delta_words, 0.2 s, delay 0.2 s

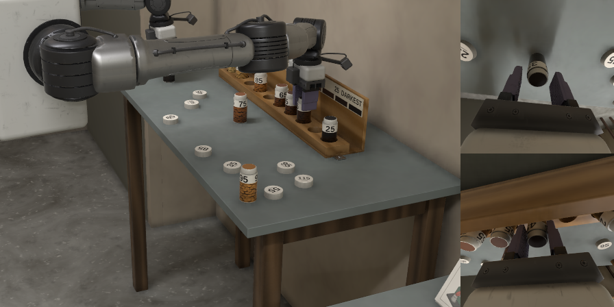R 191 622 1701, 0 100 0, 39 0 -92, 34. L -181 626 2077, 9 99 4, 40 0 -92, 51. Base. Camera 1518, 0 41 91, 100 -1 0

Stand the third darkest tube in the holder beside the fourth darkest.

R down 11 tipaway 0 open 17 L right 1 down 11 close 21 B500500500
